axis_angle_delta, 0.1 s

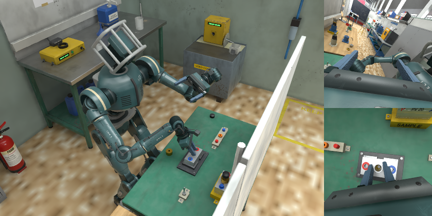R 544 3 932, 42 20 -89, 44 -90 1, 27. L 442 45 1254, -26 -96 -7, -93 22 30, 110. Base. Camera 1034 -831 2007, -50 59 -63, 78 63 -3

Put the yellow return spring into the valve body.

right position: 0.0 -0.1 0.5
base: 0.0 0.0 0.0
